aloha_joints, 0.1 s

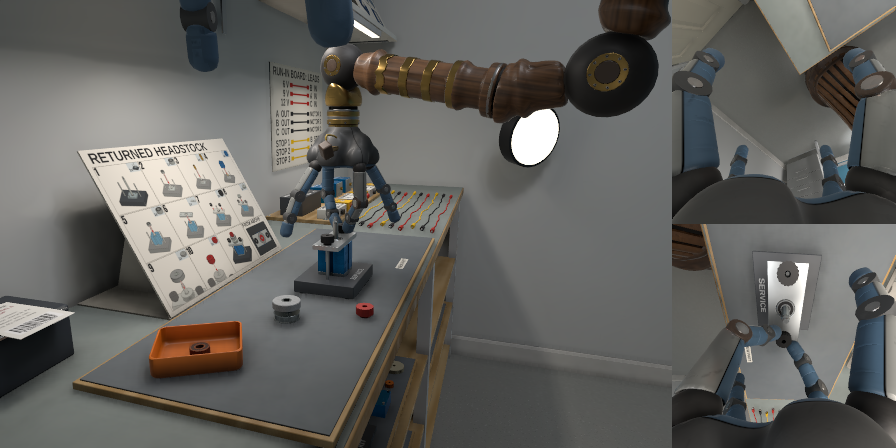R joints 12 3 12 97 0 -100 29, 525 -429 121, 0 1 -100, 61 -79 -1, 18, tips 0 -19 178, 116 0 177, 1 19 178, -121 0 176. L joints -66 62 96 120 -63 -99 37, 559 205 368, 0 0 -100, 0 -100 0, 195, tips 0 110 179, 110 0 179, 0 -110 179, -110 0 179. Torso joints 681. Base. Camera 412 435 322, 14 -96 -23, -99 -15 0
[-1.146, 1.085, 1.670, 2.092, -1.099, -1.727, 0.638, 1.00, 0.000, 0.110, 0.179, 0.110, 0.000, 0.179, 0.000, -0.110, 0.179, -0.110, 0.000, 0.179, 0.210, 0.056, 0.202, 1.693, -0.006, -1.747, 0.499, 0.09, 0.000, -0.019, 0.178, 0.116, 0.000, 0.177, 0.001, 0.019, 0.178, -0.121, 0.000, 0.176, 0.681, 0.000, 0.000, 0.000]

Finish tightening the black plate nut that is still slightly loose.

[-1.146, 1.085, 1.670, 2.092, -1.098, -1.727, 0.639, 1.00, 0.000, 0.110, 0.179, 0.110, 0.000, 0.179, 0.000, -0.110, 0.179, -0.110, 0.000, 0.179, 0.212, 0.057, 0.200, 1.692, -0.006, -1.751, 0.437, 0.10, 0.000, -0.020, 0.178, 0.116, 0.000, 0.177, 0.001, 0.020, 0.178, -0.120, 0.000, 0.176, 0.681, 0.000, 0.000, 0.000]
